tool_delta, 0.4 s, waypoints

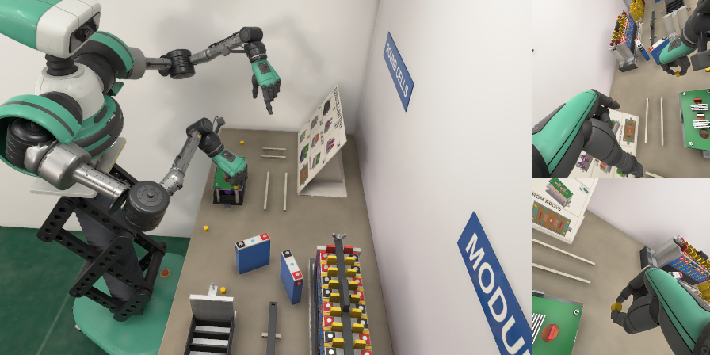R -86 840 946, 1 100 0, 93 -1 -36, 4, tips 15 34 124, 16 60 126, 6 45 63, -10 43 56, -22 42 51. L -2 663 1159, 2 100 3, -48 -1 88, 69, tips 15 12 123, 16 -101 125, 7 -43 74, -10 -40 66, -21 -39 59. Base. Camera 1785, 1 65 76, 100 -1 0

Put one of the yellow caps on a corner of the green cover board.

R550476530500500495496t501514495i502487495m500500500r500500500l500500500 L500500500500500500501t500500500i500496498m500499500r500500500l500500500 B500500500
